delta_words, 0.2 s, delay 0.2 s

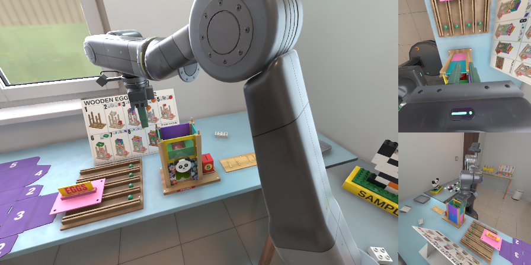R -189 284 515, 0 100 0, -28 0 96, 19. Base. Camera 1303, -2 54 84, 100 3 0

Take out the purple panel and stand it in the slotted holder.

R right 80 up 5 away 33 tipaway 0 B500500500
